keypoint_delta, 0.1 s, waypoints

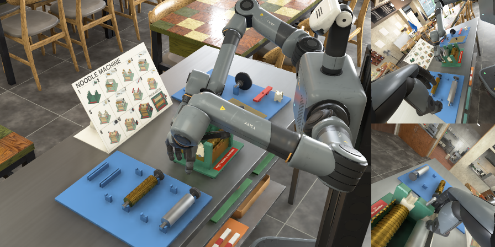R -3 1063 1357, -1 100 3, -54 2 -84, 19, tips 17 28 123, 25 63 124, 6 64 124, -14 59 121. L 0 831 966, 1 100 0, 25 0 -97, 41, tips 16 -18 124, 26 -75 125, 6 -76 124, -15 -75 121. Base. Camera 1172, 0 59 81, 100 0 0

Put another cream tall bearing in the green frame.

R500500500502499504497499497t500497500i500503500m500503500r500502500 L500499500500501497497500505t501501500i500500500m500501500r500500500 B500500500
